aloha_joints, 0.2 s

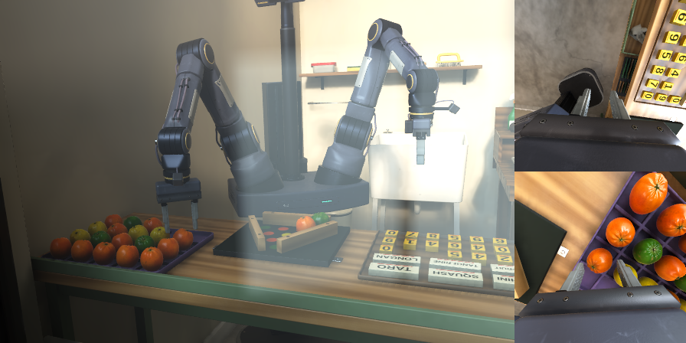R joints 13 26 -18 99 -13 47 -26, 420 -419 68, 0 0 -100, 10 -100 0, 61. L joints -27 7 -32 111 -18 62 65, 374 281 183, 0 0 -100, 88 -47 0, 36. Torso joints 532. Base. Camera 1615 -421 443, -97 17 -20, 18 98 -5
[-0.466, 0.130, -0.562, 1.943, -0.318, 1.080, 1.139, 0.33, 0.231, 0.459, -0.319, 1.724, -0.230, 0.818, -0.461, 0.56, 0.532, 0.000, 0.000, 0.000]

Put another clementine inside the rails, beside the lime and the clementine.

[-0.466, 0.130, -0.562, 1.943, -0.319, 1.080, 1.139, 0.33, 0.249, 0.497, -0.316, 1.734, -0.226, 0.767, -0.465, 0.52, 0.532, 0.000, 0.000, 0.000]
